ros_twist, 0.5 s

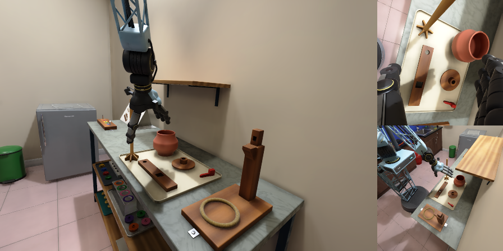R 620 88 197, 32 32 -89, 92 11 37, 152, tips 0 -92 176, 30 90 178, 0 90 178, -30 90 178. Camera 246 -513 377, 70 68 -23, 71 -70 7

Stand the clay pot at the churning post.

twist: {linear: {x: 0.038, y: -0.005, z: 0.018}, angular: {x: 0.50, y: 0.11, z: -0.71}}
gripper: {position: 0.152}
thumb: {thumb_x: 0.000, thumb_y: 0.000, thumb_z: 0.000}
index: {index_x: 0.000, index_y: 0.000, index_z: 0.000}
middle: {middle_x: 0.000, middle_y: 0.000, middle_z: 0.000}
ring: {ring_x: 0.000, ring_y: 0.000, ring_z: 0.000}
